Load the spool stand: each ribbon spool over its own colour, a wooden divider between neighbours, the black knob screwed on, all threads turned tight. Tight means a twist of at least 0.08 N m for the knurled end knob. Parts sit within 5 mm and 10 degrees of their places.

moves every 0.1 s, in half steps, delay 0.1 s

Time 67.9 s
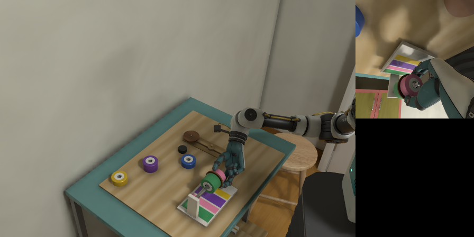C539 R535733462440499420532591474049t515514624i524578626m507578625r490542560l478540555e636704491

hold
Rt501505500
Rr500500501
hold
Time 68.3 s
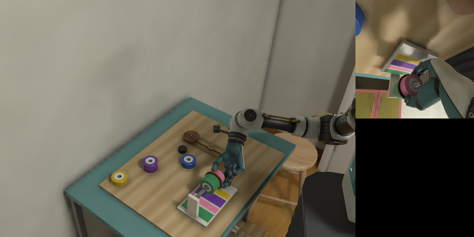C539 R535733462440499420532591474049t516514624i524578626m507578625r490542560l478540555e636704491

Rt500502500i500499500m500499500
Rt499500500i500499500m500500501r500500499
Rt500498500i500502500m500502500
Rt500496500i500504500m500504500
Rt500492500i500510500m500509500r500500501l500500501
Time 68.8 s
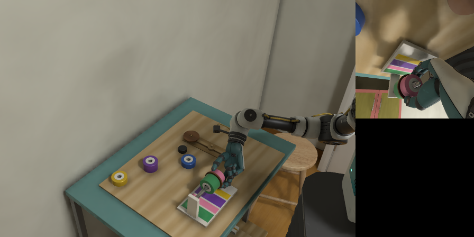C539 R535733462440499420532591474051t515513625i524579626m507579626r490542560l478540555e636704491

Rt500494500i500508500m500507500r500499503l500499502
Ri500504500r500499504l500499504
Rr500499503l501499503
Rr500500502
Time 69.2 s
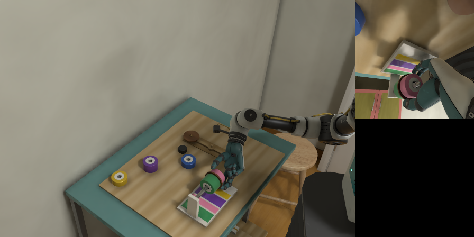C539 R535733462440499420532591474066t515506625i524588626m507587626r490541563l478539557e636704491

Rr500500502l500500501
R500502500t500501500l500500501
hold
R505502506t500496500i500505500m500505500
